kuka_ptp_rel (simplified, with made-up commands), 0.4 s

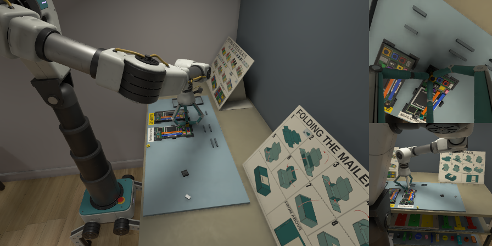R joints 70 21 -97 77 -107 72 -30, 506 -1 9, 1 0 -100, 1 -100 0, 14, tips 0 -11 166, 13 6 167, -13 6 167. Torso joints 522. Base. Camera 432 -774 633, 6 79 -61, 99 -11 -4

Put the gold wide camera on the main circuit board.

PTP_REL {A1 -0.54, A2 -0.33, A3 -0.17, A4 -0.76, A5 -0.29, A6 -0.53, A7 -0.22}
GRIP(0.0)
